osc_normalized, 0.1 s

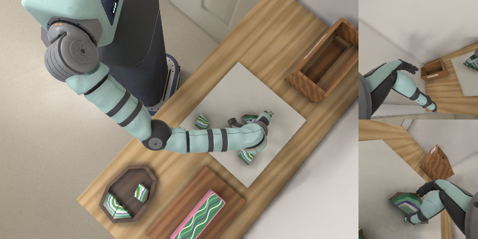R 597 -231 36, 0 1 -100, 61 79 0, 59, tips 12 3 105, 18 75 105, 4 75 105. L 478 15 499, 0 0 -100, -100 0 0, 81, tips 13 10 103, 18 -89 104, 3 -90 105. Base. Camera 356 -422 1041, -4 14 -99, 98 21 -1

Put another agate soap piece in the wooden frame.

[0.000, 0.000, 0.000, 0.000, 0.000, 0.000, -0.46, 0.000, 0.000, 0.000, 0.000, 0.000, 0.000, 0.000, 0.000, 0.000, 0.000, 0.000, 0.000, 0.000, 0.000, 0.000, -1.00, 0.000, 0.000, 0.000, 0.000, 0.000, 0.000, 0.000, 0.000, 0.000, 0.000, 0.000, 0.000]
